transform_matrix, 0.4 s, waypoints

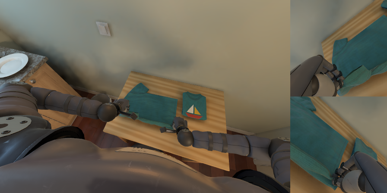R 328 -130 853, -3 0 -100, 100 -1 -3, 0, tips 16 42 125, 22 54 127, 4 48 126, -13 47 122, -28 49 110. L 321 178 959, -9 0 -100, -100 0 9, 0, tips 16 -48 121, 22 -55 125, 5 -49 123, -12 -48 122, -27 -50 109. Camera 114 15 1565, 48 11 -87, 22 -98 0
right matrix: 0.005 0.999 -0.032 0.328 1.000 -0.005 0.004 -0.130 0.004 -0.032 -0.999 0.853; gripper: 0.000; thumb: 0.016 0.042 0.125; index: 0.022 0.054 0.127; middle: 0.004 0.048 0.126; ring: -0.013 0.047 0.122; little: -0.028 0.049 0.110
left matrix: 0.002 -0.996 -0.086 0.321 -1.000 -0.002 -0.001 0.178 0.001 0.086 -0.996 0.959; gripper: 0.000; thumb: 0.016 -0.048 0.121; index: 0.022 -0.055 0.125; middle: 0.005 -0.049 0.123; ring: -0.012 -0.048 0.122; little: -0.027 -0.050 0.109

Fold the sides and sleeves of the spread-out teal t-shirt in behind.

right matrix: 0.003 0.997 -0.079 0.305 1.000 -0.003 -0.002 -0.133 -0.003 -0.079 -0.997 0.845; thumb: 0.021 0.084 0.099; index: 0.019 0.028 0.113; middle: 0.005 0.035 0.118; ring: -0.013 0.048 0.122
left matrix: 0.002 -0.996 -0.086 0.319 -1.000 -0.002 -0.001 0.178 0.001 0.086 -0.996 0.959; thumb: 0.021 -0.076 0.103; index: 0.019 -0.032 0.114; middle: 0.005 -0.043 0.120; little: -0.028 -0.051 0.109
